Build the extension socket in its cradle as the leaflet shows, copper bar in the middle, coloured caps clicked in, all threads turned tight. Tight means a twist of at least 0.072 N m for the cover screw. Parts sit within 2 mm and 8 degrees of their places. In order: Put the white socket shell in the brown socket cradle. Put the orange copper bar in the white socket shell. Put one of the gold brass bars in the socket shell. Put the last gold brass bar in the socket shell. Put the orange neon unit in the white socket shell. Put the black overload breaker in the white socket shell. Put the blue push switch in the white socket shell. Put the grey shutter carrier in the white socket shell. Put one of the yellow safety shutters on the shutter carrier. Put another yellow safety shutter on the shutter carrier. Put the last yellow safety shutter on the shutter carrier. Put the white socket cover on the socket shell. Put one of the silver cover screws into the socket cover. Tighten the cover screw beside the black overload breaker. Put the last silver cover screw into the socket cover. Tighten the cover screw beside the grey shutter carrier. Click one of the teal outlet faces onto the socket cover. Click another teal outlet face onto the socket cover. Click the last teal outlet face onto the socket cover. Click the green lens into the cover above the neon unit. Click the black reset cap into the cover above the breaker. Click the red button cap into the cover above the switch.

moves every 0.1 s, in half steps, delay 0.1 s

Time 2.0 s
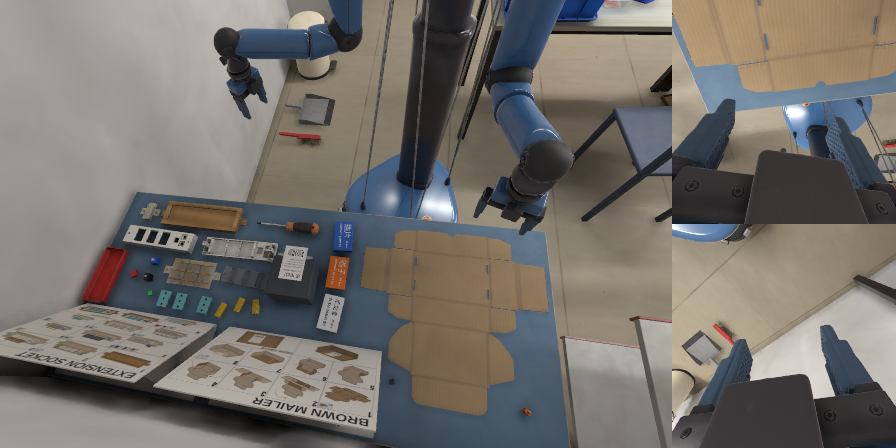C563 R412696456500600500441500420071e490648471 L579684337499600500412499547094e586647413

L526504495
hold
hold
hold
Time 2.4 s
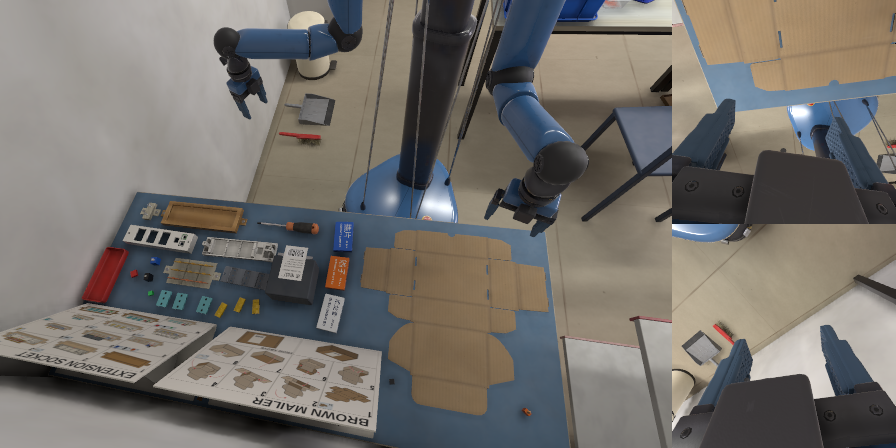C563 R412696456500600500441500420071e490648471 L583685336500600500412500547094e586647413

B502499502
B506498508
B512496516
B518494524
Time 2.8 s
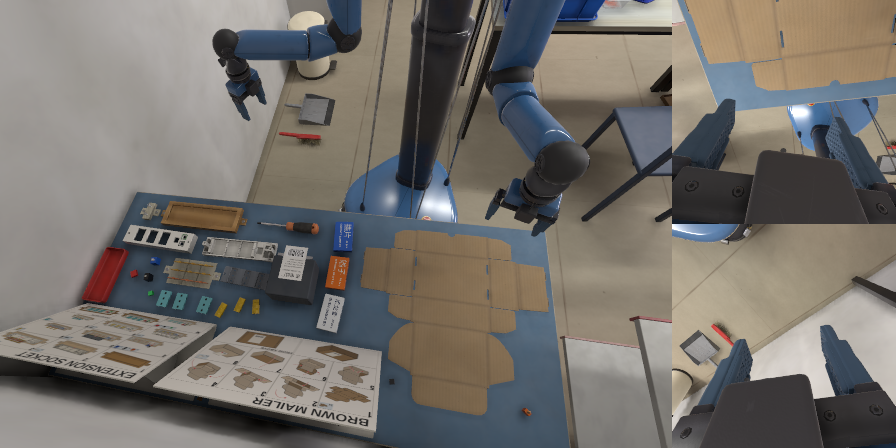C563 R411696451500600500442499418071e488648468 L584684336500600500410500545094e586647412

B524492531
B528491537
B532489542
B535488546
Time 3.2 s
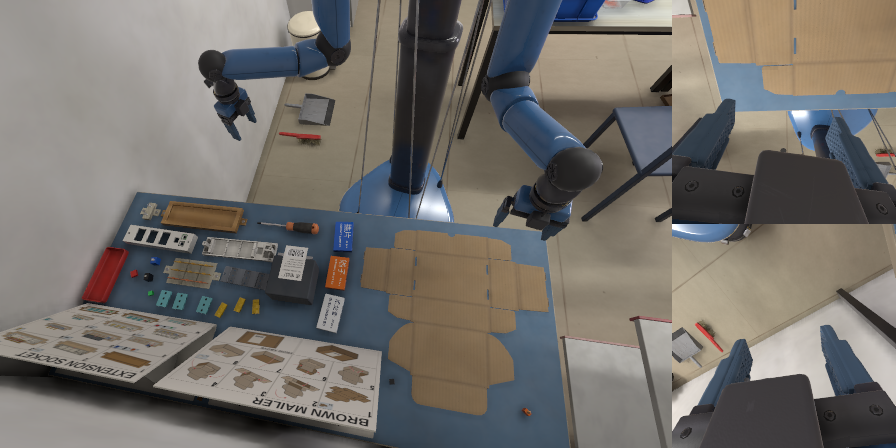C563 R404696427500600500452500412071e479648452 L589685331500600500406500535094e582647408

B537488549
B538489551
B539488552
B539488551
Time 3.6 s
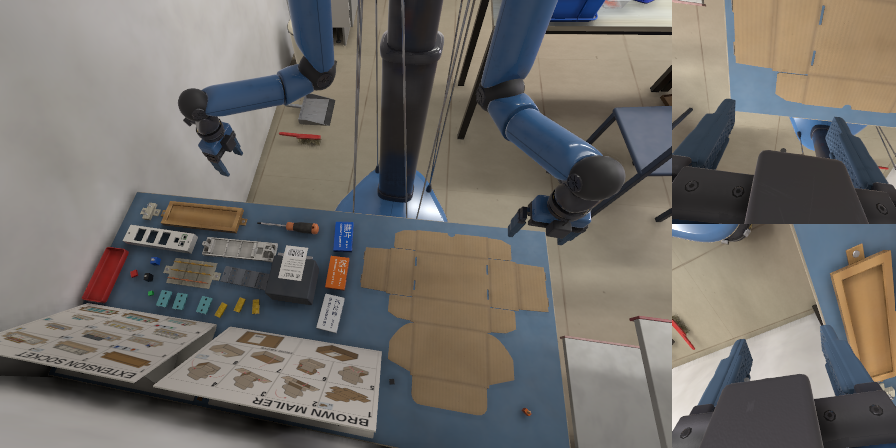C563 R399696393500600500466500406071e469648429 L596685326500600500402500520094e578647401

B537488549
B534489546
B531490541
B527492535
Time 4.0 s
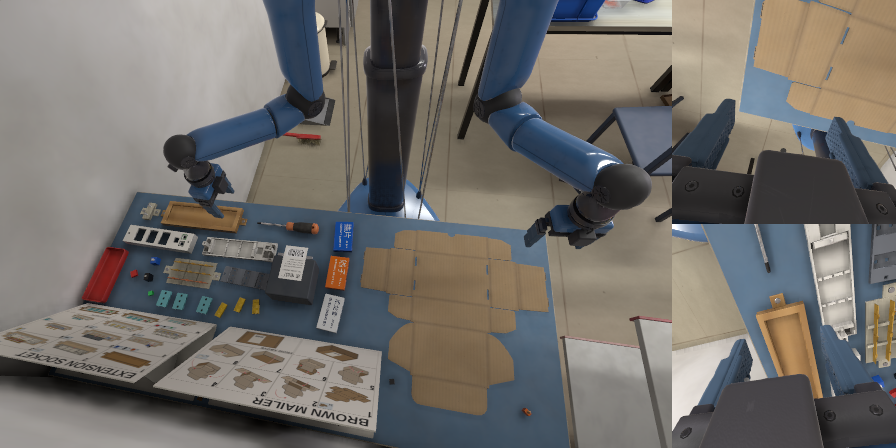C563 R399696360500600500479500402071e464648406 L604685322500600500400500506094e576647394

B522493529
B516494523
B510496515
B505498506
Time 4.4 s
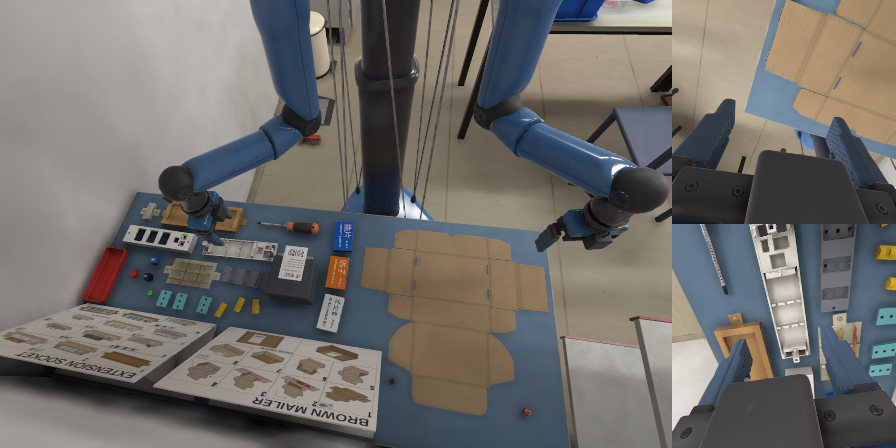C563 R401696344500600500487500401071e462648395 L608685321500600500400500498094e575647390

hold
hold
hold
hold
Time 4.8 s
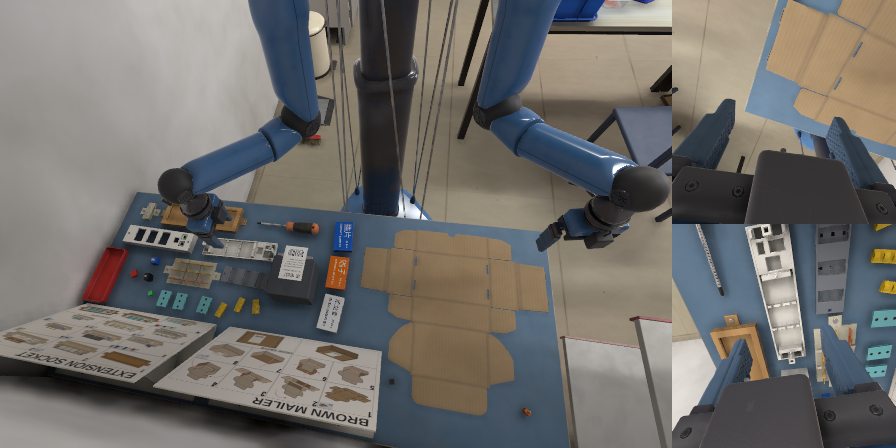C563 R401696344500600500487500401071e462648395 L608684321500600500400500498094e575647390

hold
hold
R500506500e500506500 L500506500e500506500
R501520502e500520500 L501520502e500520500
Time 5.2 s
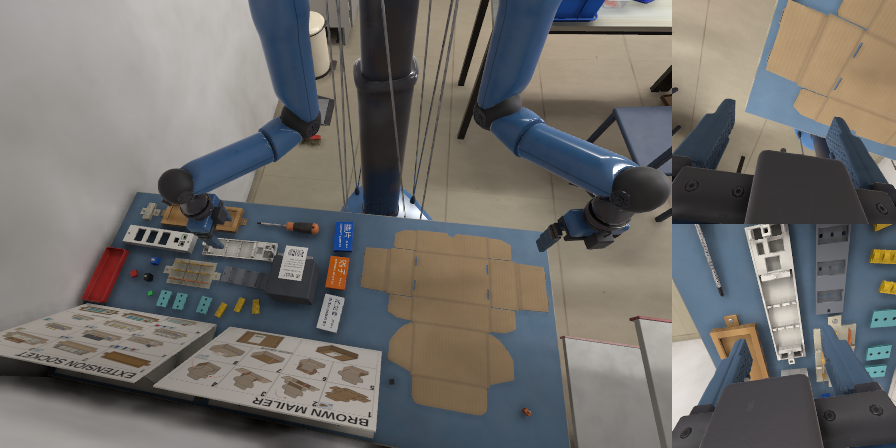C563 R401697344500600500487500401071e462648394 L608685321500600500400500498094e575648390

R501536502e500534500 L501536502e500534500
R500548500e500540500 L500548500e499542502
R499550498e500542500 L499550498e499542502
R499544498e500542500 L499544498e500542500
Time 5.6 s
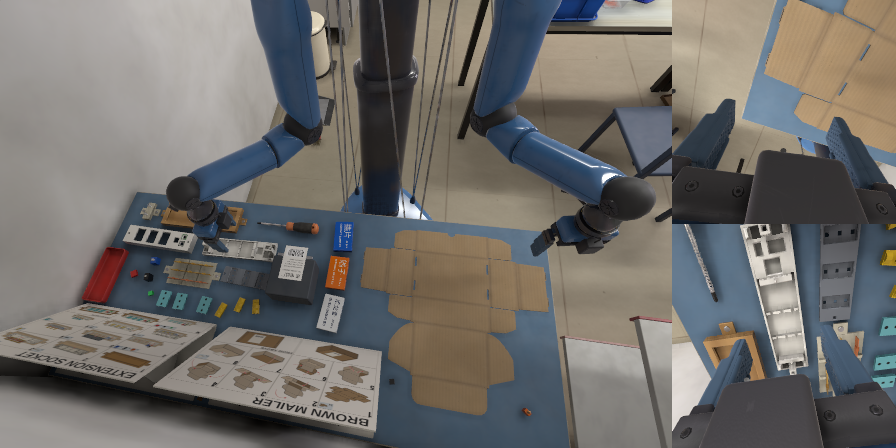C563 R401707344500600500487500401071e462656395 L608695321500600500400500498094e575656391

R500540500e500542500 L500540500e500542500
R501538502e500542500 L501538502e500542500
R501538502e500542500 L501538502e500542500
R500532500e500542500 L500532500e501542498
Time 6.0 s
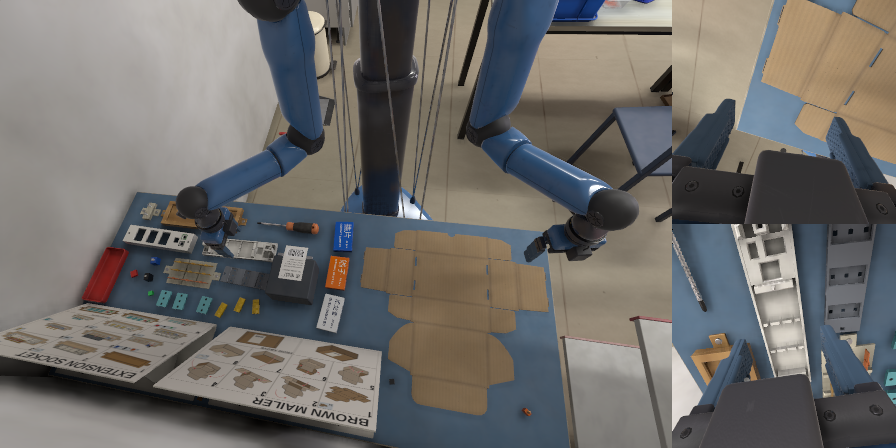C563 R401715344500600500487500401071e462665395 L608704321500600500400500498094e575665391

R500518500e498530499 L500518500e501530498
hold
hold
hold
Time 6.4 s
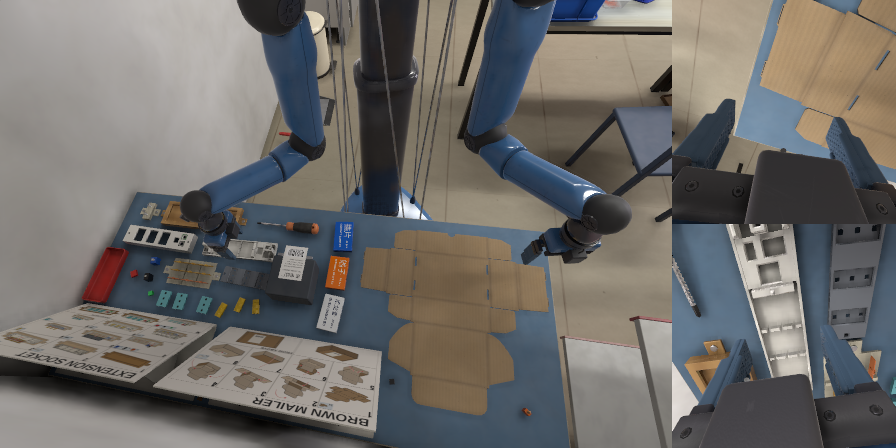C563 R401718344500600500487500401071e462669394 L608706321500600500400500498094e575669390

hold
hold
R499504502
R498510507
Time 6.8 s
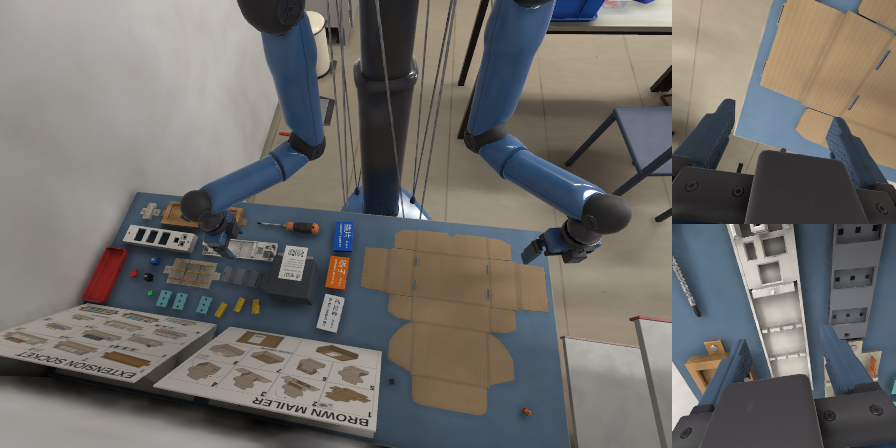C563 R401718344500600500487500401071e462669395 L608706321500600500400500498094e575669390

R498524507500502500500
R499536502
R500538500
R500530500
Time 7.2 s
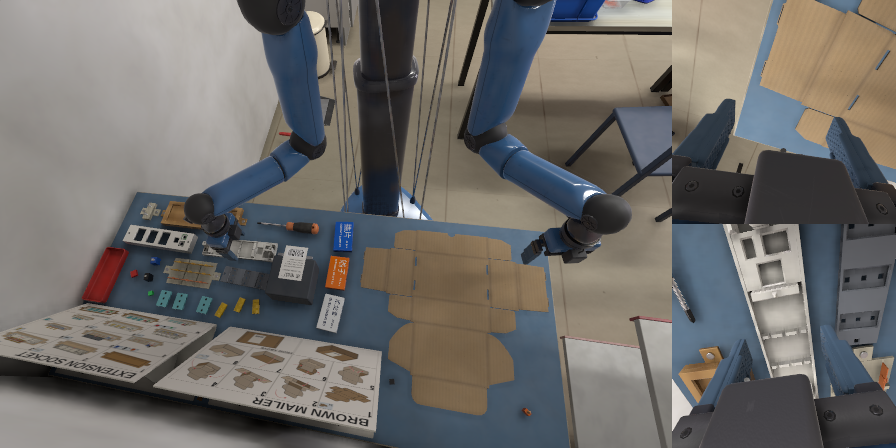C563 R401725345500600500486500401071e463669395 L608706321500600500400500498094e575669390

R500520500
R501514502
hold
R500502500
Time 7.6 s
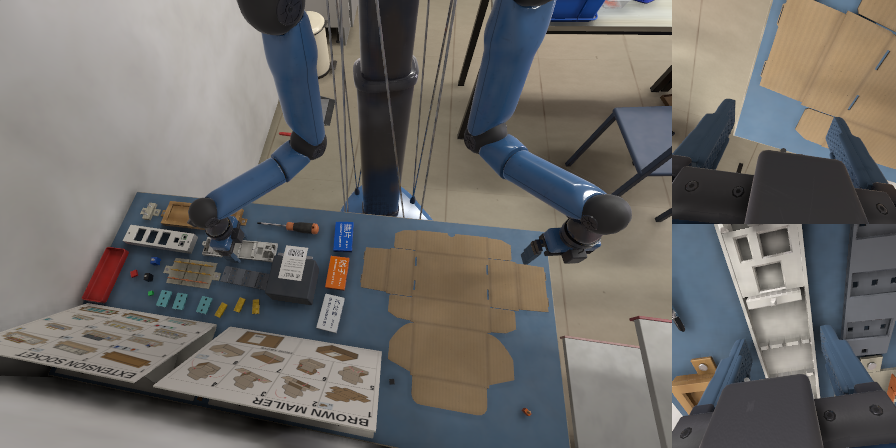C563 R401728345500600500486500401071e463669395 L608706321500600500400500498094e575669390

hold
hold
R502500499500500500495
hold
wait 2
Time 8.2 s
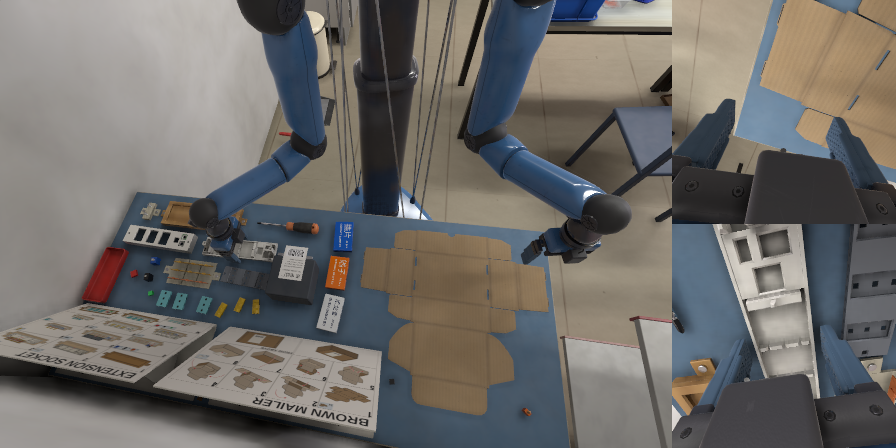C563 R401728345500600500486500401071e463669395 L608706321500600500400500498094e575669390

hold
R498498501500500500495
hold
R500500500500500500495
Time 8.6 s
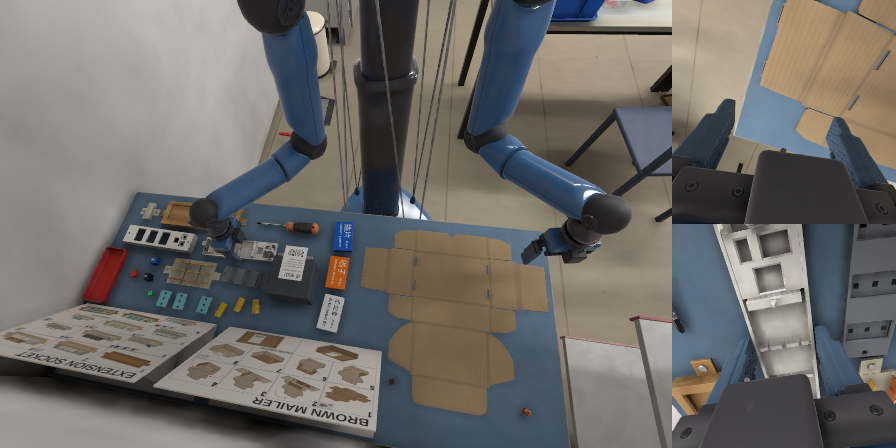C563 R401728345500600500486500401061e463669395 L608706321500600500400500498094e575669390

hold
R500500500500500500495
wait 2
R500498500
R500484500
R499466502
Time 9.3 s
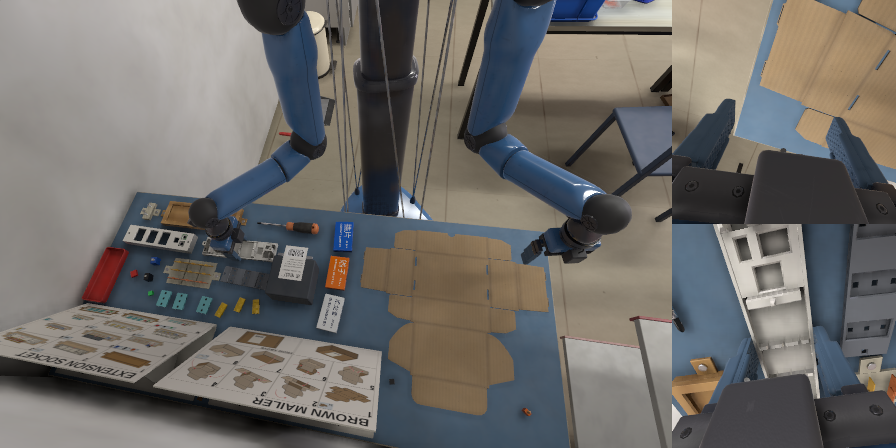C563 R401728345500600500486500401057e463669395 L608706321500600500400500498094e575669390

R487454514
R470454527
R450470544
R432488557502502499500
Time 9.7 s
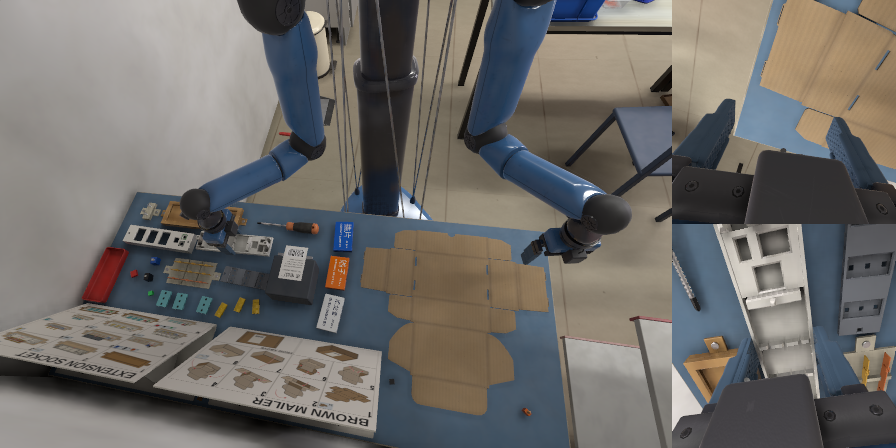C563 R396719349500600499486499401057e461669394 L609706321500600500400500498094e575669390

R424498563
R424500565500502500500
R424500565500502500500
R426498565502502501500
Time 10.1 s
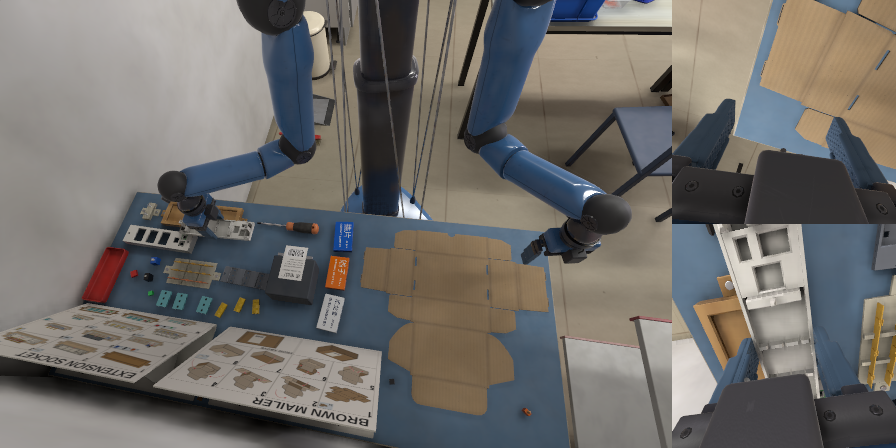C563 R380718363501600499484499401057e452668391 L608706321500600500400500498094e575669390

R436500556502502501500
R450506544
R468512527500502500500
R483516515
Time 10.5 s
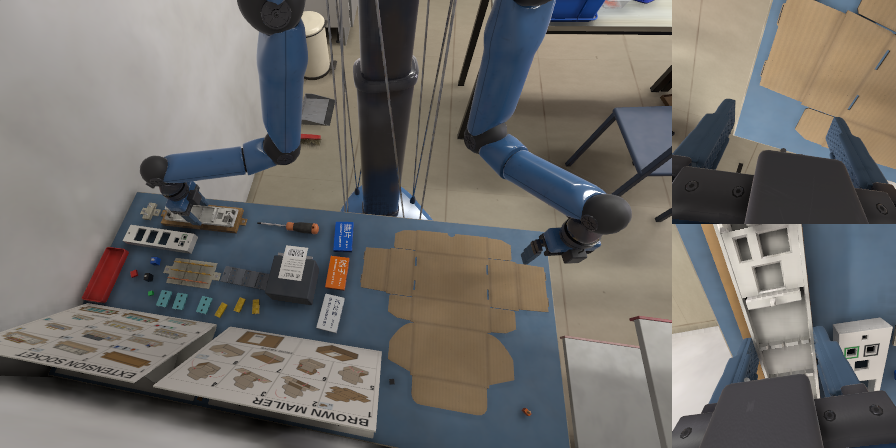C563 R367719374501600500483500401057e444667391 L608706321500600500400500498094e575669390

R493510506501502502500
R499502502
hold
hold
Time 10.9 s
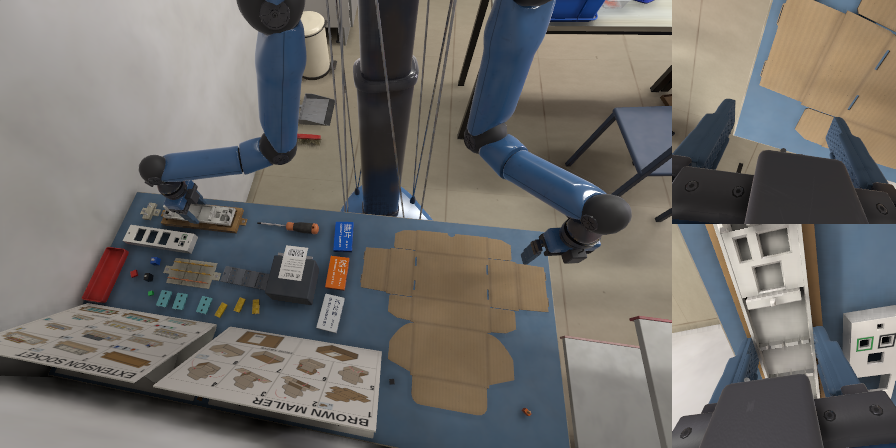C563 R366721375500600500482500402057e444667391 L608706321500600500400500498094e575669390

R500508500
R498516499500498500500
R498518499
R500514500
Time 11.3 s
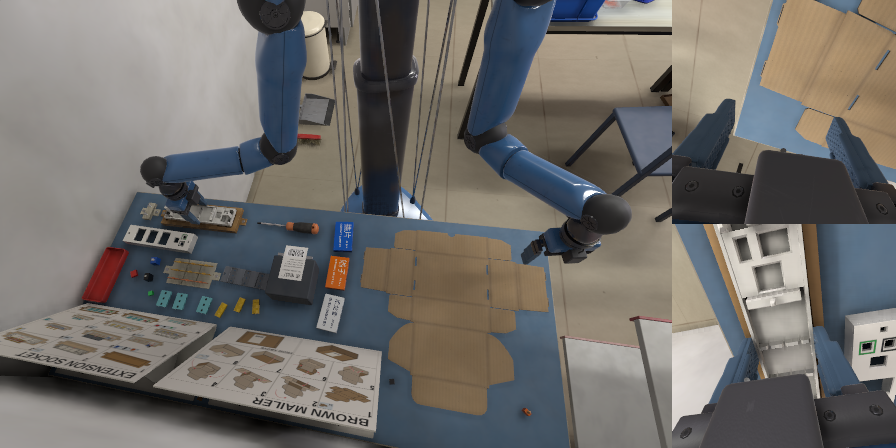C563 R365724375500600500483500401057e443667391 L608706321500600500400500498094e575669390

R502510501
R501508502
hold
R502502499499500498500
